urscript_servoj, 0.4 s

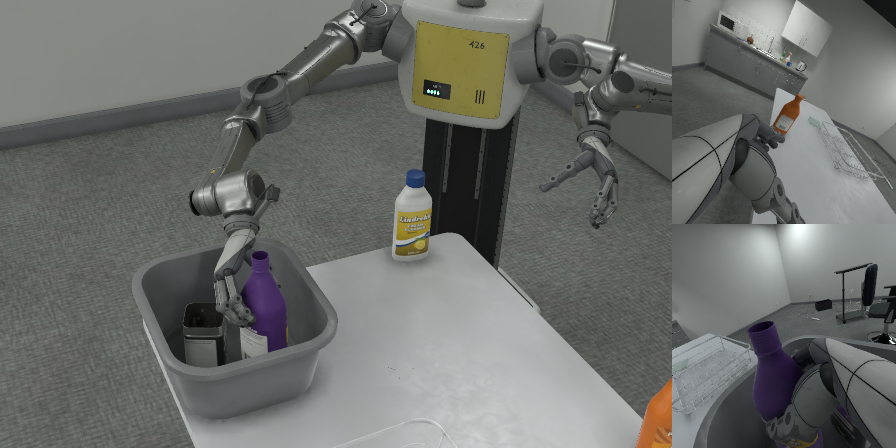R joints 74 34 -65 32 -75 28 -146, 939 -131 164, 27 70 -66, 93 -36 0, 62, tips 12 11 134, 24 89 135, 7 90 135, -11 89 131. L joints 13 86 2 143 -139 76 -35, 528 329 261, 74 -47 -49, -49 -87 9, 104, tips 9 10 133, 25 -112 135, 6 -113 135, -11 -113 131. Torso joints 618. Camera 2105 430 1200, -78 -29 -55, -36 93 2
servoj([1.2904, 0.5859, -1.1421, 0.5548, -1.3028, 0.4818, -2.5460]) # right
rq_move(102) # right
set_thumb([0.012, 0.011, 0.134]) # right
set_index([0.024, 0.089, 0.135]) # right
set_middle([0.007, 0.090, 0.135]) # right
set_ring([-0.011, 0.089, 0.131]) # right
servoj([0.2356, 1.4948, 0.0328, 2.4944, -2.4323, 1.3309, -0.6129]) # left
rq_move(0) # left
set_thumb([0.009, 0.010, 0.133]) # left
set_index([0.025, -0.112, 0.135]) # left
set_middle([0.006, -0.113, 0.135]) # left
set_ring([-0.011, -0.113, 0.131]) # left
set_torso([0.618])

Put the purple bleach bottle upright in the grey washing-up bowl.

servoj([1.2797, 0.5771, -1.1433, 0.5456, -1.3040, 0.4695, -2.5477]) # right
rq_move(139) # right
set_thumb([0.012, 0.043, 0.128]) # right
set_index([0.023, 0.074, 0.134]) # right
set_middle([0.007, 0.077, 0.133]) # right
set_ring([-0.011, 0.084, 0.131]) # right
servoj([0.2377, 1.4929, 0.0301, 2.4935, -2.4337, 1.3315, -0.6140]) # left
